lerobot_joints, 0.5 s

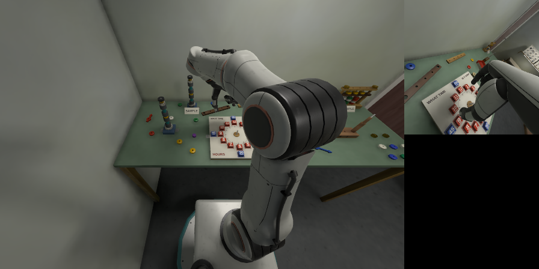R joints -19 11 95 -70 95 67, 603 30 951, -5 -9 -100, 38 -92 6, 56, tips 22 14 177, 21 119 178, 9 62 105, -14 57 94, -30 56 85. Torso joints 348. Base. Head 0 50. Camera 18 157 1410, 64 0 -77, 0 -100 0
{"j1.pos": -19.0, "j2.pos": 11.0, "j3.pos": 94.6, "j4.pos": -70.3, "j5.pos": 95.2, "j6.pos": 66.6, "grip.pos": 41, "thumb_x.pos": 21.6, "thumb_y.pos": 13.5, "thumb_z.pos": 176.7, "index_x.pos": 21.3, "index_y.pos": 119.1, "index_z.pos": 178.2, "middle_x.pos": 9.0, "middle_y.pos": 62.2, "middle_z.pos": 105.3, "ring_x.pos": -13.7, "ring_y.pos": 57.2, "ring_z.pos": 93.6, "little_x.pos": -30.5, "little_y.pos": 55.7, "little_z.pos": 84.6, "t1.pos": 347.5, "forward.pos": 0.0, "left.pos": 0.0, "turn_left.pos": 0.0, "pan.pos": 0.0, "tilt.pos": 50.0}

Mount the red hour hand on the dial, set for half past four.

{"j1.pos": -27.1, "j2.pos": 11.4, "j3.pos": 87.9, "j4.pos": -68.9, "j5.pos": 92.7, "j6.pos": 51.7, "grip.pos": 22, "thumb_x.pos": 22.2, "thumb_y.pos": 28.4, "thumb_z.pos": 161.4, "index_x.pos": 23.4, "index_y.pos": 100.2, "index_z.pos": 156.9, "middle_x.pos": 9.0, "middle_y.pos": 62.2, "middle_z.pos": 105.4, "ring_x.pos": -13.8, "ring_y.pos": 57.3, "ring_z.pos": 93.7, "little_x.pos": -30.2, "little_y.pos": 54.9, "little_z.pos": 84.5, "t1.pos": 347.5, "forward.pos": 0.0, "left.pos": -0.1, "turn_left.pos": 0.0, "pan.pos": 0.1, "tilt.pos": 50.1}
